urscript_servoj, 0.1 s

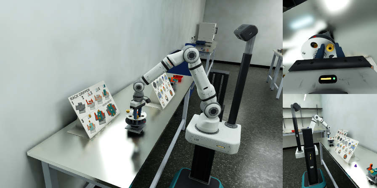R joints 62 22 109 0 49 38, 287 -437 121, 0 -1 -100, 98 -17 0, 35. Torso joints 484. Base. Camera 1376 111 763, -84 -40 -36, -45 89 4
servoj([1.0892, 0.3915, 1.8963, -0.0064, 0.8474, 0.6617])
rq_move(174)
set_torso([0.484])
set_base([0.000, 0.000, 0.0000])

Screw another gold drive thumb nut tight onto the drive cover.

servoj([1.0925, 0.3911, 1.8979, -0.0008, 0.8453, 0.1662])
rq_move(173)
set_base([0.000, 0.000, 0.0001])
